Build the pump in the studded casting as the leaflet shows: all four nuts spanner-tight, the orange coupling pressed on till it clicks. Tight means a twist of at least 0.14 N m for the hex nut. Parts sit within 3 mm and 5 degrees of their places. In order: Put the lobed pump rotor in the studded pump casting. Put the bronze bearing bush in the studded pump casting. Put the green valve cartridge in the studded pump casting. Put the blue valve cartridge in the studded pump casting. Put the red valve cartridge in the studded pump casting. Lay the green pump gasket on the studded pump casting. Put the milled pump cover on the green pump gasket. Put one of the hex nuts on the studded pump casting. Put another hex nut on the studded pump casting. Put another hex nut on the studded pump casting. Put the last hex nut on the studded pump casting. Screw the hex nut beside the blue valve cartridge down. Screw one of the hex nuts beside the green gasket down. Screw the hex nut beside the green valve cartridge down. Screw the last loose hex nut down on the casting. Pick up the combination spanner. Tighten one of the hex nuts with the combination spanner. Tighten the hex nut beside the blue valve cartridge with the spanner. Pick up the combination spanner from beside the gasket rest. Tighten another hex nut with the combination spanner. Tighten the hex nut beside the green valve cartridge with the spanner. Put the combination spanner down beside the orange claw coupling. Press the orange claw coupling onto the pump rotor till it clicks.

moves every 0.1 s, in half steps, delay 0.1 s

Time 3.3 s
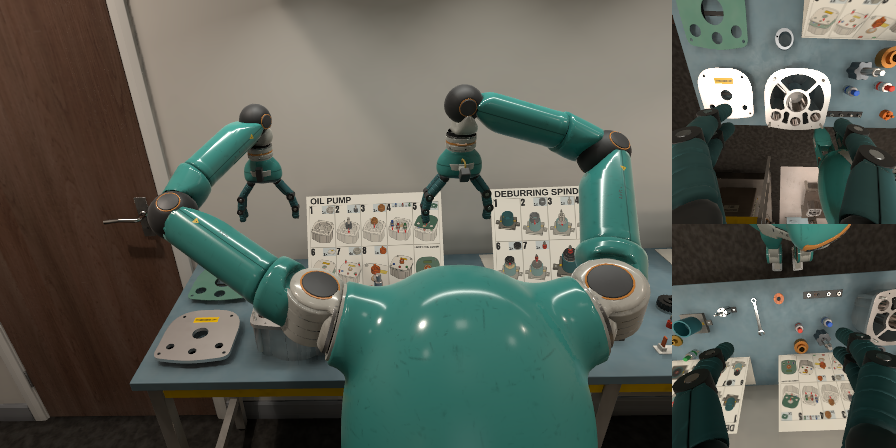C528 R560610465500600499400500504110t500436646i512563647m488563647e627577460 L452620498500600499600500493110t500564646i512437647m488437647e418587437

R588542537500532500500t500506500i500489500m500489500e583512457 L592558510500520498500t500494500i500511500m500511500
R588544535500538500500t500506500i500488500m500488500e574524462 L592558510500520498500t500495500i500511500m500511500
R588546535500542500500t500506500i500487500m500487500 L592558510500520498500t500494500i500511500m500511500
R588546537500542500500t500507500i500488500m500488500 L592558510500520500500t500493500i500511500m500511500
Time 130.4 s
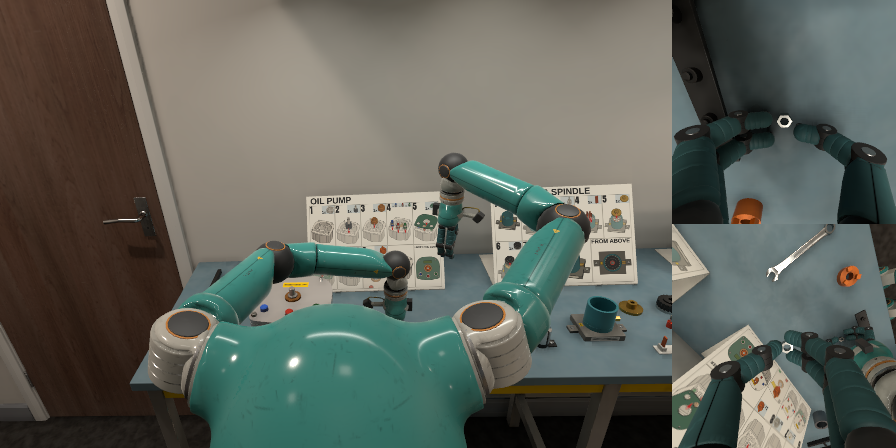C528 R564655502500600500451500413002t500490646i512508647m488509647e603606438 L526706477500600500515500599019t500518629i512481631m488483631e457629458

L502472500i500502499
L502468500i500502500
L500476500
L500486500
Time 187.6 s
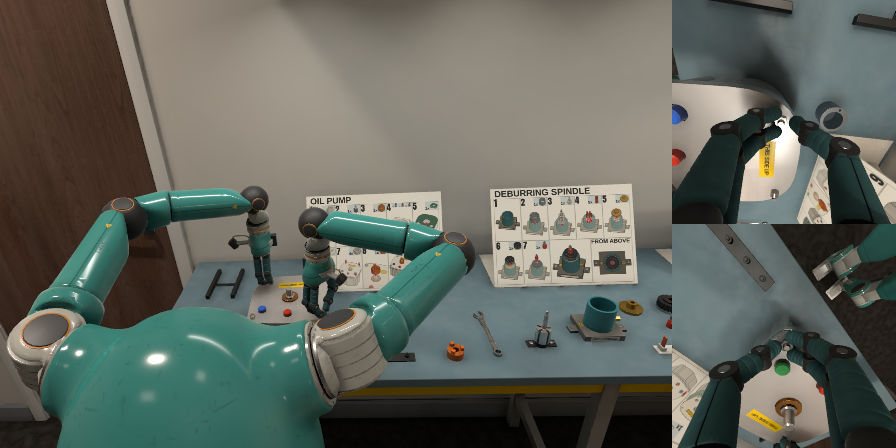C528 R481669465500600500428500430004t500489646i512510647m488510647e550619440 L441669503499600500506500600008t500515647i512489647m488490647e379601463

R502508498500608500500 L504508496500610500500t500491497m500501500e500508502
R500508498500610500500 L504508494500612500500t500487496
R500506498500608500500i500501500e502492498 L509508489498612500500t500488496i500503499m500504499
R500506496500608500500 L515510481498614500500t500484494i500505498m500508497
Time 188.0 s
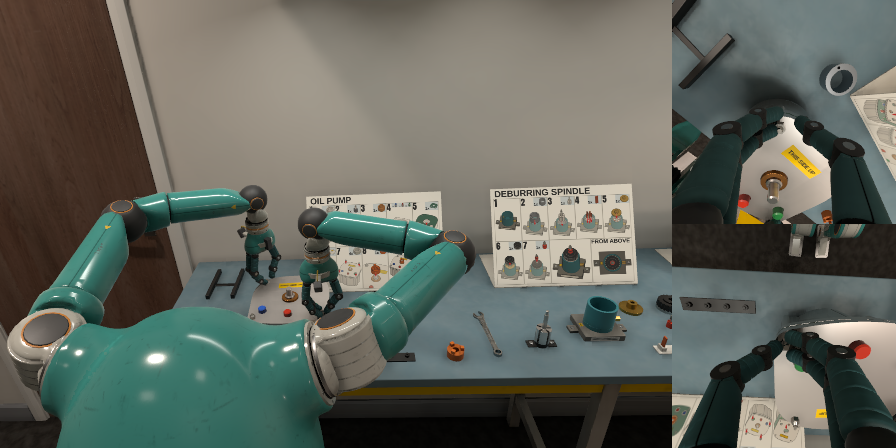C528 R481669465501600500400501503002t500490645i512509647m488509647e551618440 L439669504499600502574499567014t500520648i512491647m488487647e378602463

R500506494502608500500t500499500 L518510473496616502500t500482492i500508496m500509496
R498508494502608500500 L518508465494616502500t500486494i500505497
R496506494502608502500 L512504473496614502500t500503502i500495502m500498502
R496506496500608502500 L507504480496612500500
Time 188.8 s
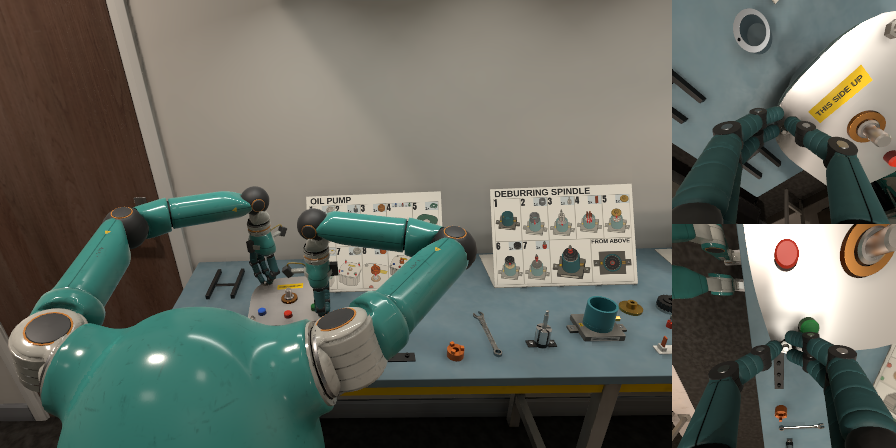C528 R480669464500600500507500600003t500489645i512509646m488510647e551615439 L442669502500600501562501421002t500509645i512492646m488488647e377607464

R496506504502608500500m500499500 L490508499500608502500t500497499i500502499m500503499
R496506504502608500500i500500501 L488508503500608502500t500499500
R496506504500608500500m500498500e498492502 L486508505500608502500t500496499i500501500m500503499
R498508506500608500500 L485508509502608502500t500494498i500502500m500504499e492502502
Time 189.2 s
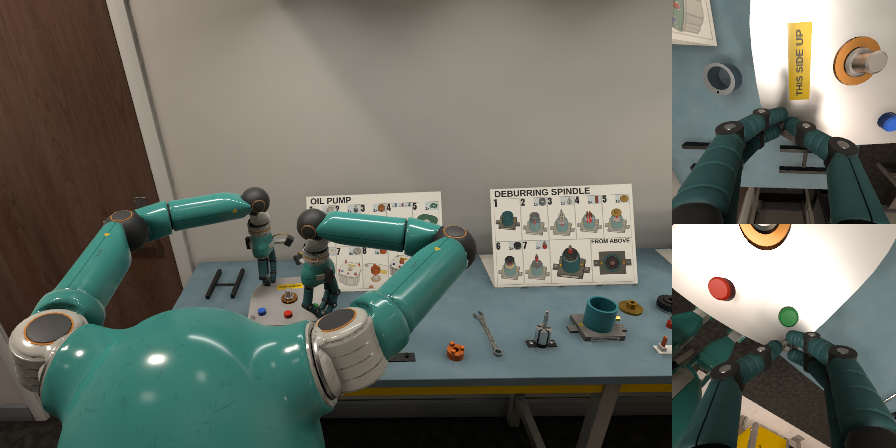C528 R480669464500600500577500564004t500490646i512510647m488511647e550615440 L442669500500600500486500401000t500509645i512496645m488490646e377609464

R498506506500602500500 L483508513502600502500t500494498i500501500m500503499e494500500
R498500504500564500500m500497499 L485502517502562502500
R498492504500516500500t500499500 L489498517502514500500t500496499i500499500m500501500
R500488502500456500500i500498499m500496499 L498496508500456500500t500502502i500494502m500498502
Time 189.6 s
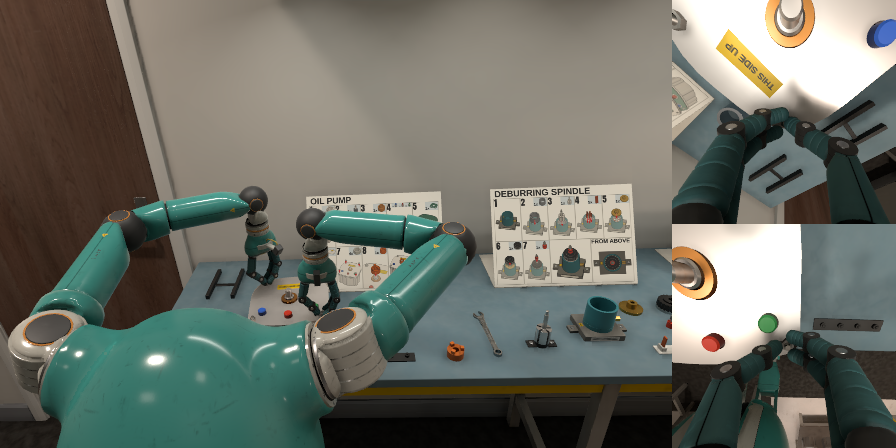C528 R479669464500600500600500503004t500490646i512511648m488511647e550613440 L440668500500600500428500431000t500509644i512497645m488492645e376608464

R500488500500408500500 L502496504500410500500i500494502
R502494500498390500500i500499499m500496499 L506498502500390500500t500502501i500495501
R502498500498384500500 L506500500500382500500
R502500498500384500500m500500499 L504504500500382500500
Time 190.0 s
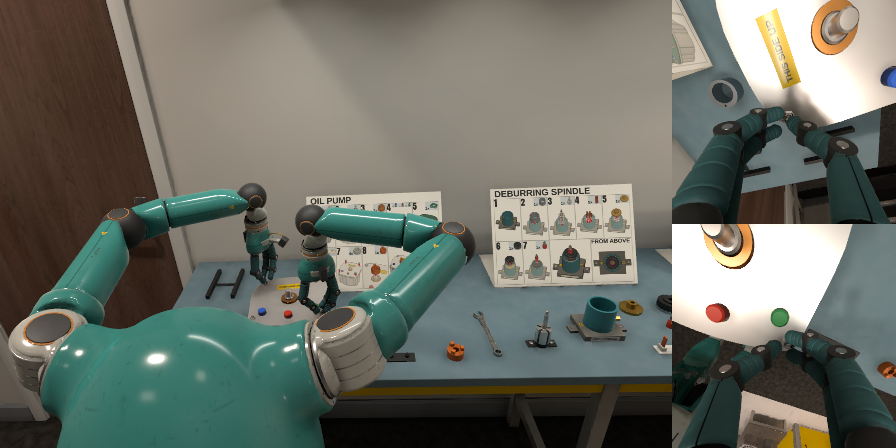C528 R479667464500600500584500555003t500489646i512509647m488508647e550613440 L440666501500600500474500403003t500512646i512491647m488490647e376607464

R502500498500384500500i500501500m500502500 L504502502500384500500t500499499
R502500498500384500500 L502502502500384500500
R502502500498384500500e502502498 L502502502500384500500e504486498
R504502500498386500500 L502502502500384500500
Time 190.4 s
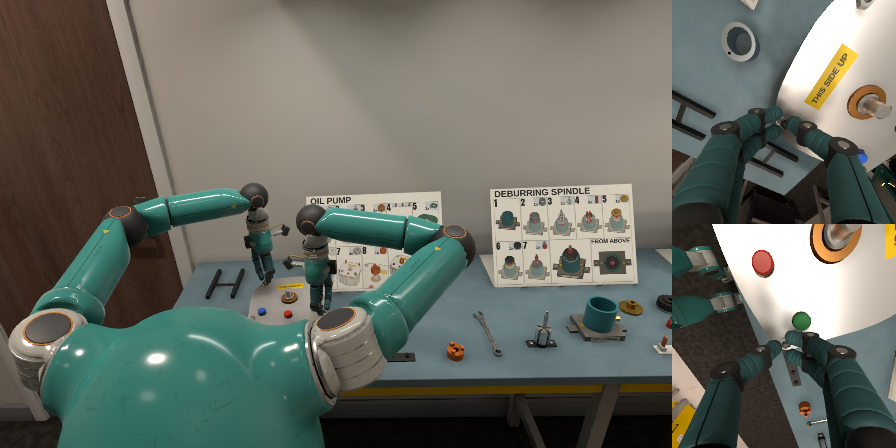C528 R480666464500600500512500599003t500489646i512509646m488509646e550615440 L441667501499600500558500419003t500511646i512490646m488490647e377606464

R504500502500384500500 L502500502500384500500
R502502502500384500500 L502500502500384500500
R502502502498384500500 L502502502500386500500m500501499
R502502502498384500500 L502502502500384498500
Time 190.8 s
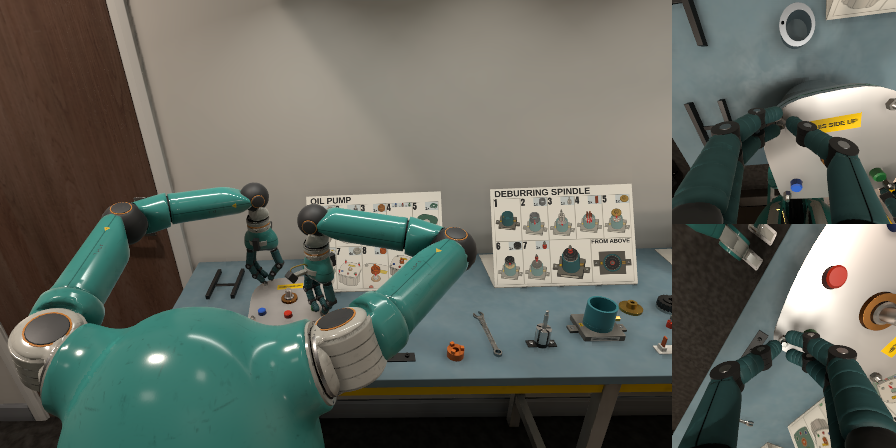C528 R481666464500600500432500573003t500489646i512510647m488509646e551616440 L441667502499600500600501492004t500511645i512490646m488488648e378603463

R502502502500384500500 L502502502500384498500m500504498
R500502504500384500500e498502502 L500504502500384500500m500506498e504486496
R500500504498384500500 L500504504500384500500m500507498
R500500504498384500500 L498502504500384500500m500506498
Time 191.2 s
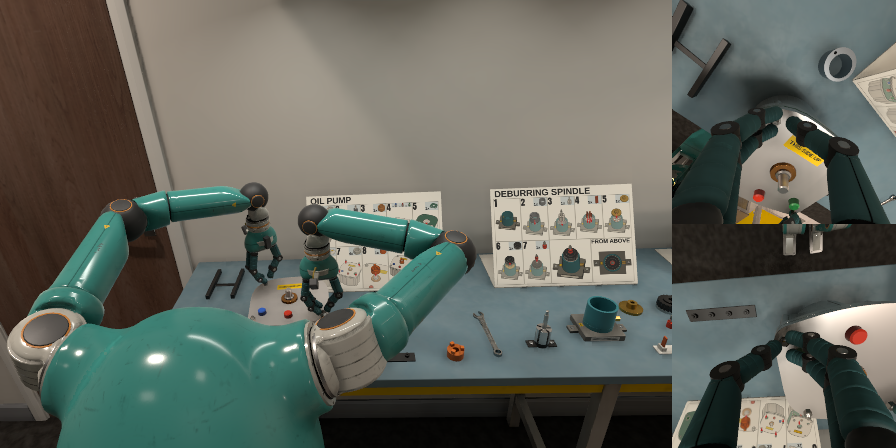C528 R481667464500600500400500495003t500489646i512510647m488509646e551618440 L441667502500600500570500571004t500511645i512490646m488487647e378601463

R498502502500386500500 L496502502500384500500m500501500
R498500502500384500500 L496500500500384500500m500499500
R498500500500384500500 L496500500500384498500m500498501
R498500502498384500500 L500500498500384498500e502480494
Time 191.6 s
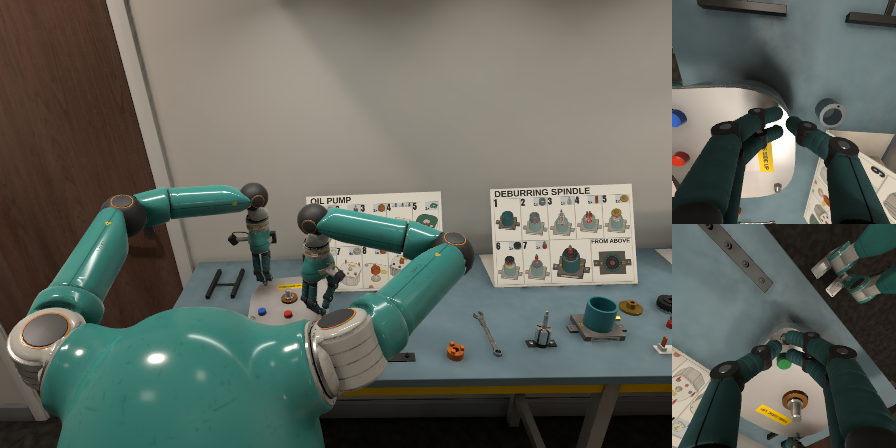C528 R480667465500600500440500420003t500489646i512510647m488509646e550620440 L440667503499600501490499600002t500511645i512491646m488492646e379598462

R498500500498384500500 L504498498500386498500i500498501
R498502500500384500500e498500502 L508498498500386498500i500497502
R500502500500394500500 L502504496498392500500i500495502
R500500500500434500500 L500504498498432500500i500493503
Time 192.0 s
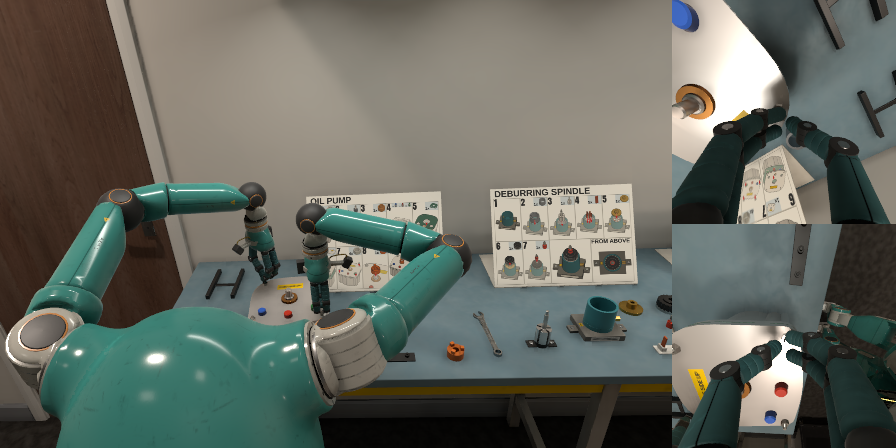C528 R480667465500600500523500403003t500489646i512510647m488509646e549621441 L440666502500600501418499557001t500511645i512495644m488491646e380594461

R498500500500476500500 L500504498500476500500i500492504
Li500492504
Li500491504
R502502500500498500500 L498504498i500491504
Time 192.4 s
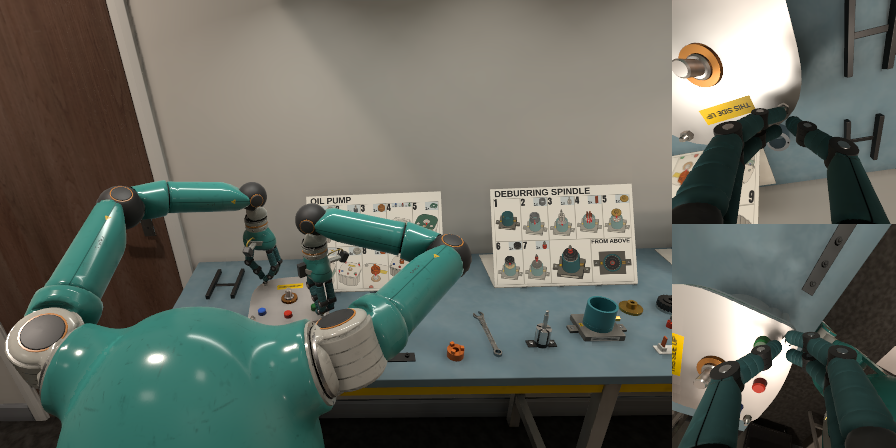C528 R480667465500600500551500414003t500489646i512510647m488509646e549621441 L440666502500600501404499529001t500511645i512494645m488491646e380593461

R502500500500490500500 L494500492i500490504
R502500498500484500500 L493496486i500490504
R502500498500480500500 L495496490500500500500i500499500
R502500498500478500500 L498502496i500504498
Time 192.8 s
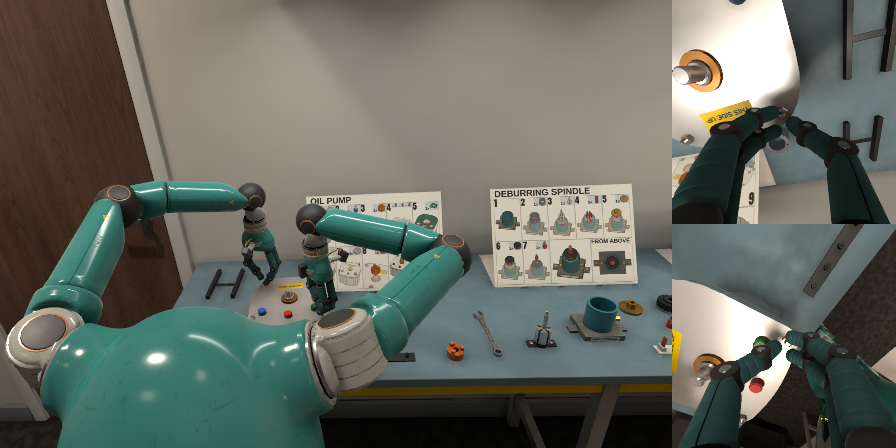C528 R480667465500600500556500417003t500489646i512510647m488509646e549621441 L439666501499600501404499529005t500511645i512486649m488491646e378592460

R500500500498478500500 L500508500i500505498
R500502500498480500500 L500508502
R500508500500488500500 L500510500i500502499
R500512500 L500514500
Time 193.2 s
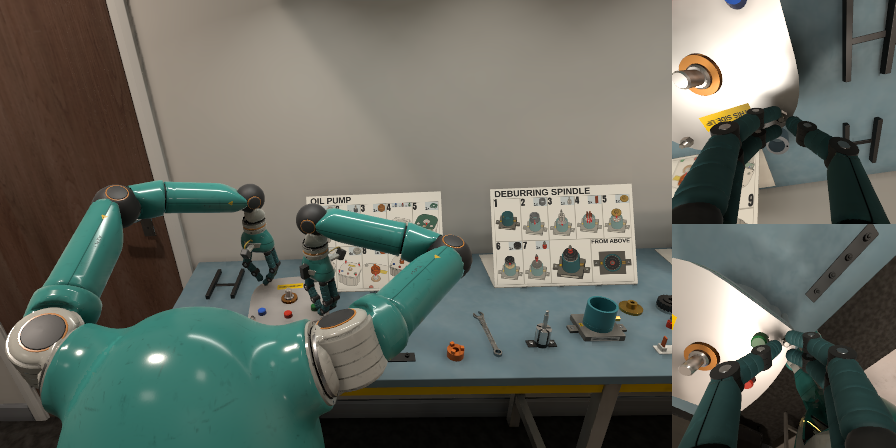C528 R480667465500600499569499428003t500489646i512510647m488509646e549621441 L439667500500600500404499529003t500511645i512489647m488491646e378592460

R500514500 L500514500
R500512500500508500500 L500512500500508500500
R500508500500546500500 L500510500500544500500
R502508502500588500500 L500506502500584500500
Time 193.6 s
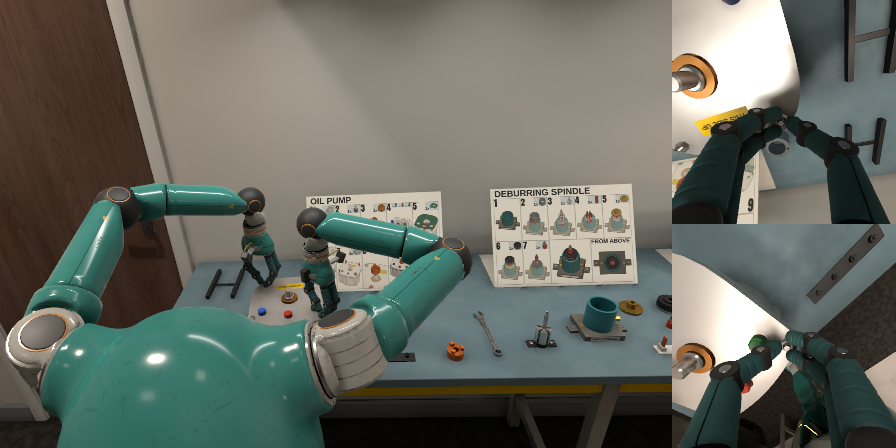C528 R480669465500600500569500427003t500489646i512510647m488509646e549623441 L439669500500600501405499532003t500511645i512490646m488491646e378593461

R504506502500608500500 L500506502500604500500
R504506500500612500500 L502506502500608502500
R504506500500614500500e504494496 L502506502500608502500i500501501
R504506500500614500500i500499500 L502506502500608500500
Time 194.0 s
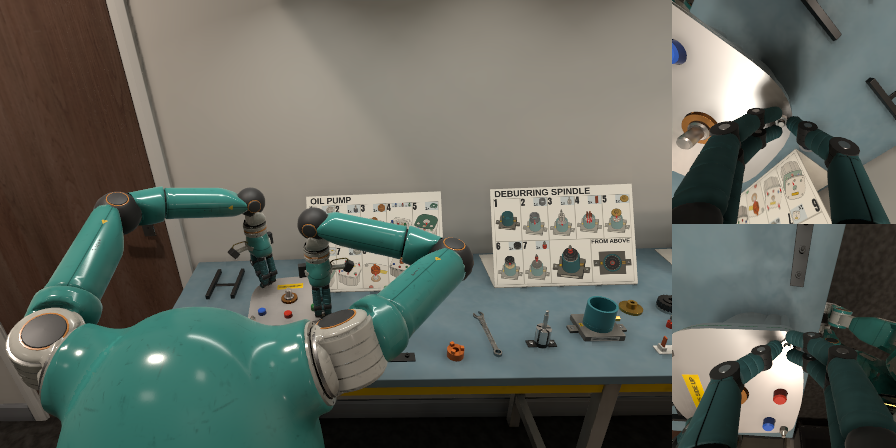C528 R480669465500600500503500400003t500490645i512510646m488510646e550623440 L439669500500600500448500586004t500511645i512490646m488491646e377597462

R502506498500614500500 L500506502500608500500
R502506498500614500500 L502508500500608500500t500497500m500499501
R502506498498612500500 L502508498500608500500t500495499m500499501
R502506498498614500500e502494498 L504508496500610500500t500492498e500506504
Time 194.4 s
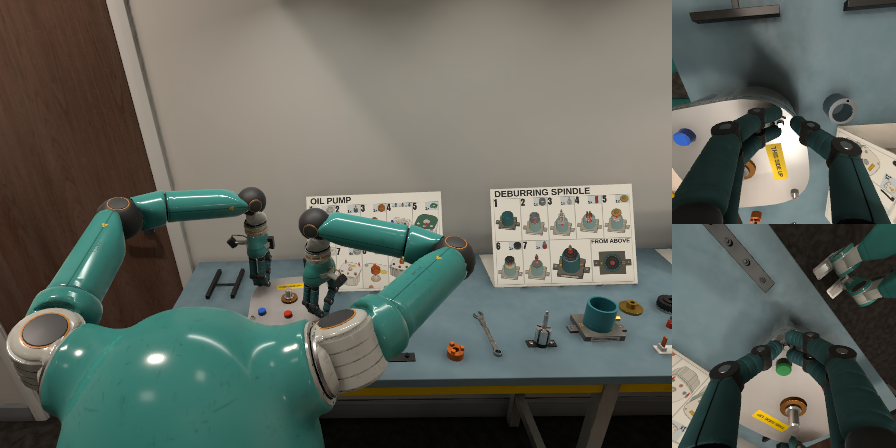C528 R481669465500600500427500432003t500489645i512509646m488510646e551621440 L440669501500600500525500597009t500517647i512490647m488490647e377600463

R500506496500614500500 L506508494500612500500t500487496e500508502
R500506496500614500500 L513510489498612500500t500485495m500505500
R502506496500614502500 L517510479496614500500t500485495m500504500
R500506496502614502500m500501501 L518508469496616500500t500485494m500503500
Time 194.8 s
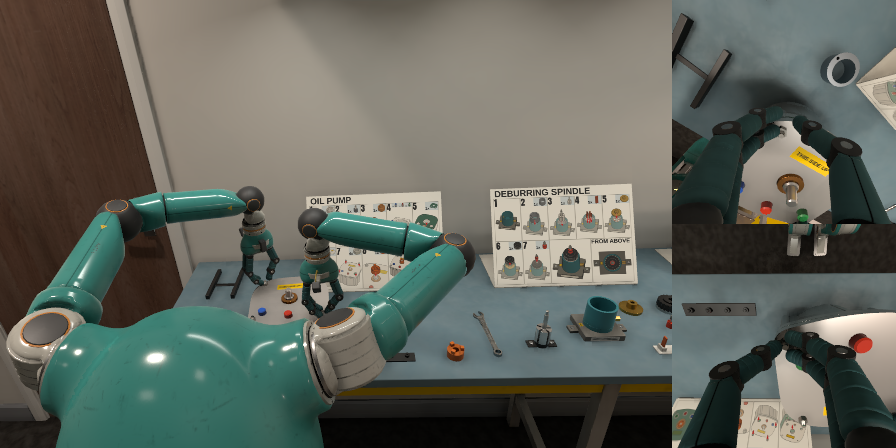C528 R481669464501600499400501509003t500489646i512509646m488508646e551620439 L438669504499600502586500551011t500518648i512491647m488489647e376602463

R498506496502614500500i500502501 L518508463494616500500t500490496
R498504494500612500500t500502499m500502501 L511508481498612500500t500501500m500502500
R496504498500614500500t500503499m500502501e498494502 L505510488498612500500t500503501m500504499
R496506498500614500500i500503502 L501510488498610500500t500504502
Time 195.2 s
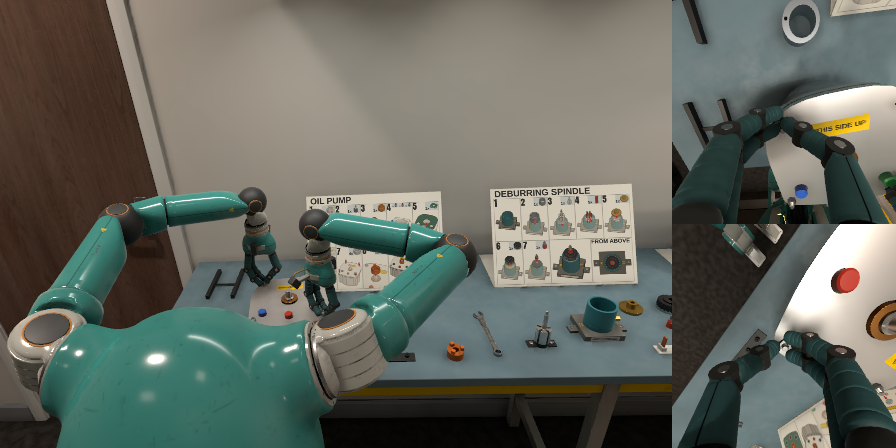C528 R481669464500600500441500581004t500487646i512508646m488509646e551620439 L440669501499600502596501471000t500505644i512491647m488488648e376604464

R496506498500614500500t500504499m500502502 L497510490498610502500t500505502m500505499
R496506500500614500500 L495510490498610502500t500505502
R496506502500614500500t500505498 L492510494498608502500t500506502m500505498
R496508504500614500500t500508497i500503501m500499501e500494502 L490510497500608502500m500506498e494506502
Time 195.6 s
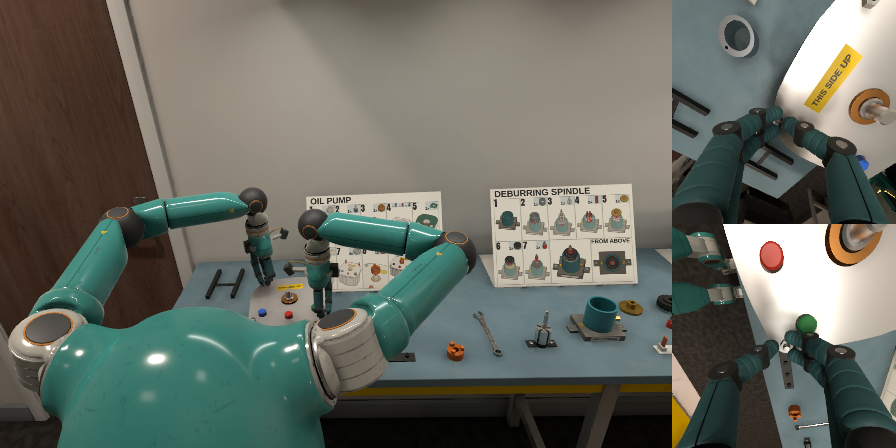C528 R481669463500600500521500598008t500485647i512509647m488511647e551618439 L441669499500600501544501410000t500507644i512491647m488488648e375607464

R496508508500614500500t500511496m500498500 L490510501500608502500t500503502m500506498e494504502
R495508510502616500500t500515495 L492508504500608502500t500501501
R493508516504618502500t500518494i500496500 L492508506500606502500t500500501i500500499
R490508525506612502500t500512495i500496498m500496498 L494508508498602500500t500499500m500501500
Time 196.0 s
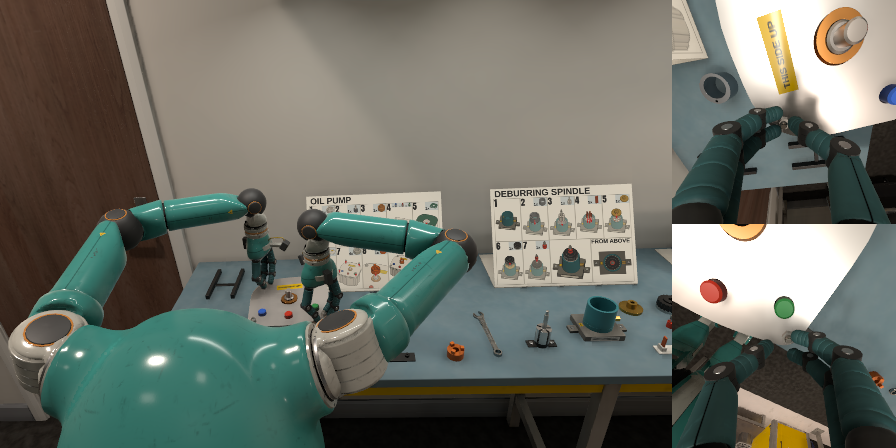C528 R481669461502600498586500552014t500481648i512515648m488510648e551617440 L440669498500600501466501406004t500513646i512491647m488491646e374608464

R492500528504574502500t500508496i500494498m500493497 L496502508498564500500t500498500m500499500
R498492506500520502500t500496501i500496499m500500499 L498494504500516500500
R498486502502460502500t500495502i500497500 L502488500500458500500t500499500
R498482502502412502500t500495503i500496500m500499499 L502488500500412500500m500499500
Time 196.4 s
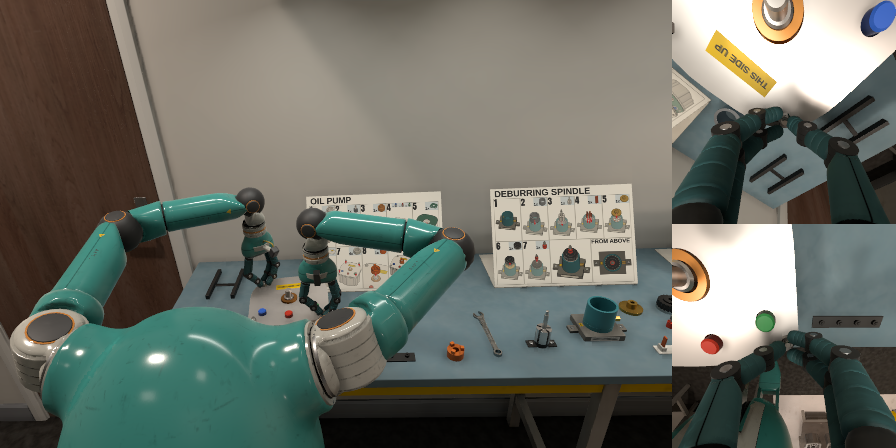C528 R480669464500600499600500503001t500493643i512512647m488510647e550617440 L439669499500600500428500431003t500512646i512491646m488492646e373609464

R498494498500392500500t500498501 L502496500500392500500t500498499
R500500498500390500500i500499500e500500498 L504500500500390500500
R502500498498390500500t500501500i500501500 L504500500500390500500
R504500498498388500500 L504500500500388500500
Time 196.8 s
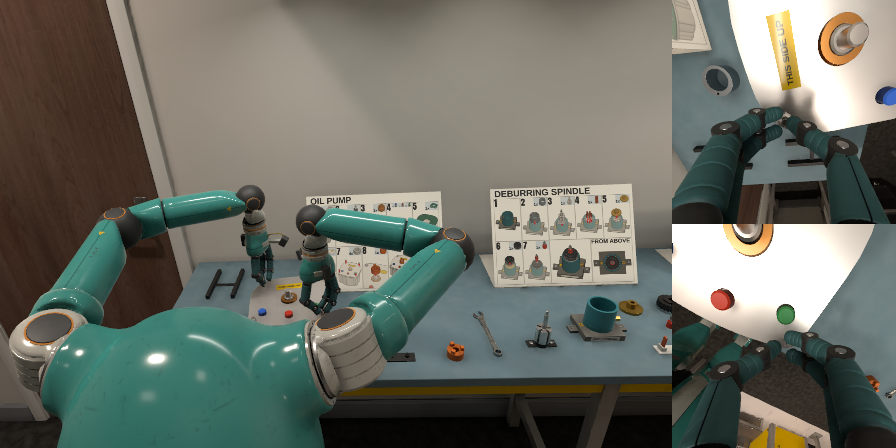C528 R480667464500600500572500569003t500489646i512508646m488509646e550617440 L439667499499600500492500400002t500511646i512491646m488491646e374606464

R502504498498390500500 L502504500498388500500e504488498
R502502500500390500500 L502502502500390500500
R504502500500390500500 L502500502500390500500
R504500500500388500500 L502500500500388498500
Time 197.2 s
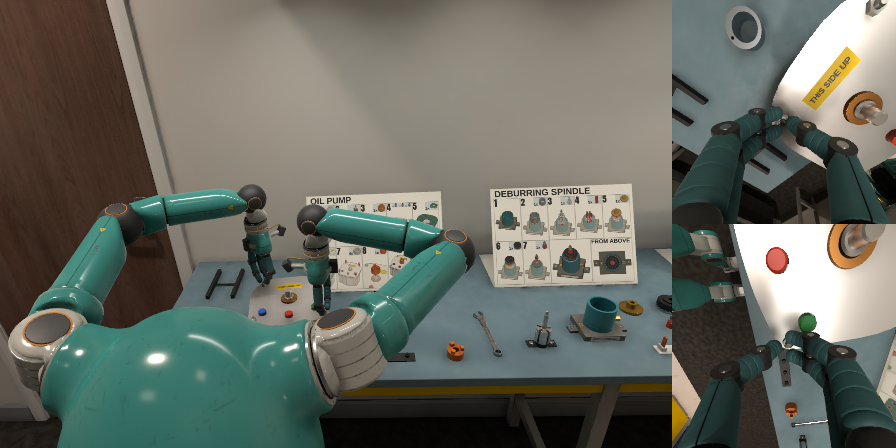C528 R481667464500600500497500600003t500489646i512510647m488509646e550618440 L440667499499600500569501428002t500510646i512491646m488491646e375604464

R502500500498388500500 L500502502500390500500
R502502500498388500500e500502500 L500502504500390500500
R502502502498390500500 L502502504500388500500
R502500502500390500500 L500500502500388500500
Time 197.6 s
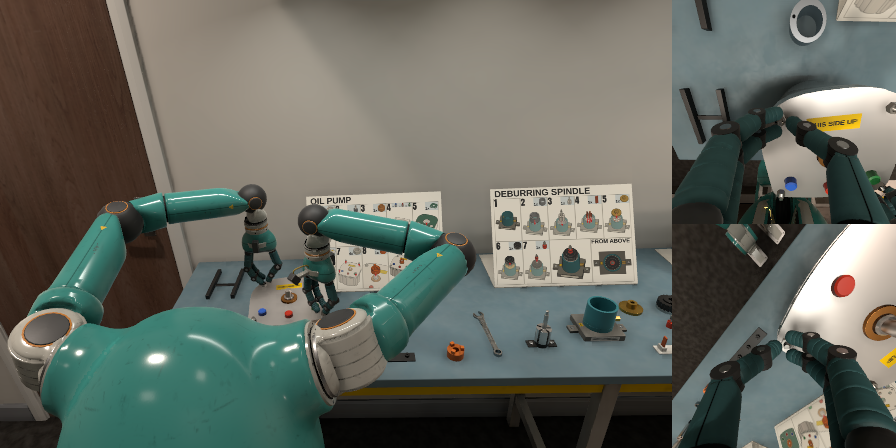C528 R481667464500600500423500564003t500489646i512510647m488509646e551619440 L440667500499600500600501503002t500510646i512491646m488491646e376602463

R500502504500388500500 L498500502500388500500e504484496
R500502504500388500500 L498500502500388500500
R500500502498388500500 L498500502500390498500
R500502502498390500500 L498504502498390498500
